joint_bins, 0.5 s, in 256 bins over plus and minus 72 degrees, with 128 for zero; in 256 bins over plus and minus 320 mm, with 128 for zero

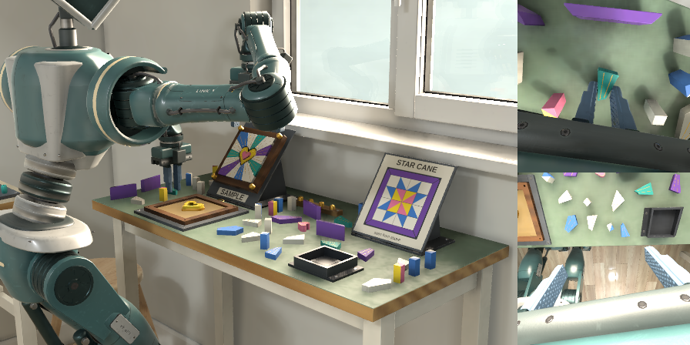R joints 100 78 -69 129 -68 112 -136, 300 -310 281, 0 0 -100, 20 -98 0, 110. L joints 75 46 -94 108 -104 80 -23, 417 179 20, -1 0 -100, 100 5 -1, 20. Torso joints 353. Base. Camera -763 -1481 572, 65 72 -25, 74 -68 -2

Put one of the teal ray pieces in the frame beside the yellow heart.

128 128 128 128 128 128 128 255 134 128 128 131 133 132 129 37 128 128 128 128
